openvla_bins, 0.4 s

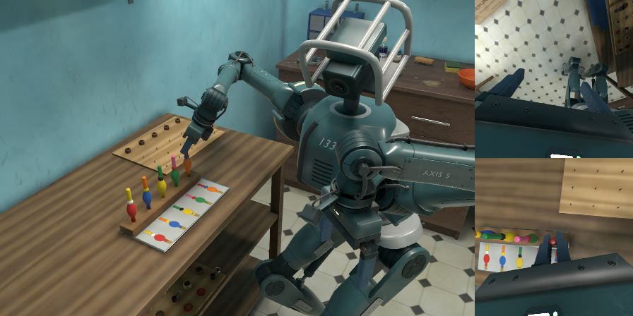R -165 -29 1350, -47 68 57, 26 -51 82, 11. L 183 173 739, 1 85 53, -33 -50 80, 110. Base. Camera 822, -2 -85 -53

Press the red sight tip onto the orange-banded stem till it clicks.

128 131 130 128 128 128 0 128 128 128 128 128 128 255 128 128 128
